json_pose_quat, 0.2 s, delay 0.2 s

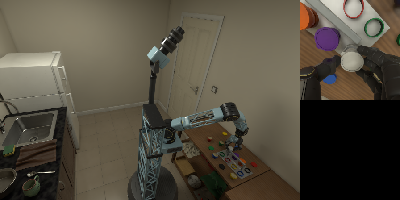R 775 -109 78, 0 1 -100, -70 71 1, 51, tips 0 -33 175, 30 25 177, 0 42 178, -30 26 178. Base. Camera -406 -870 1261, 25 81 -53, 96 -25 7
{"arm": {"position": [0.775, -0.109, 0.078], "rotation": [0.000, -0.381, 0.924, 0.003], "gripper": 0.051, "thumb": [0.000, -0.033, 0.175], "index": [0.030, 0.025, 0.177], "middle": [0.000, 0.042, 0.178], "ring": [-0.030, 0.026, 0.178]}, "base": [0.000, 0.000, 0.000]}

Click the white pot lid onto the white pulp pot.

{"arm": {"position": [0.774, -0.110, 0.060], "rotation": [0.002, -0.381, 0.924, 0.002], "gripper": 0.036, "thumb": [0.000, -0.022, 0.172], "index": [0.030, 0.020, 0.176], "middle": [0.000, 0.035, 0.177], "ring": [-0.030, 0.021, 0.176]}}
